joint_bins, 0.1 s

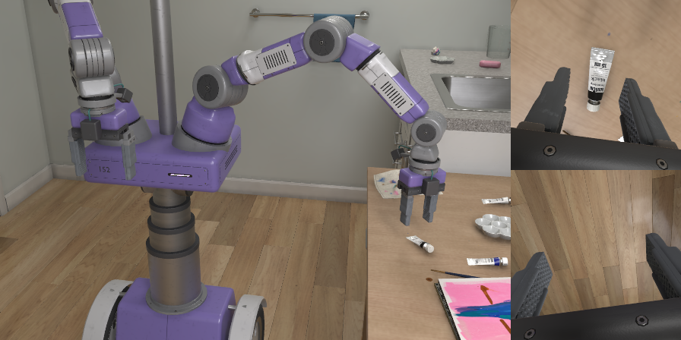R joints -38 41 -10 86 -12 63 36, 455 45 253, 0 0 -100, 0 100 0, 94. L joints 67 39 -10 75 1 47 -48, 179 684 66, 0 0 -100, -45 89 0, 50. Torso joints 196. Camera 1357 522 667, -90 -17 -39, -19 98 0

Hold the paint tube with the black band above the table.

128 128 128 128 128 128 128 255 128 130 128 125 129 129 130 136 128
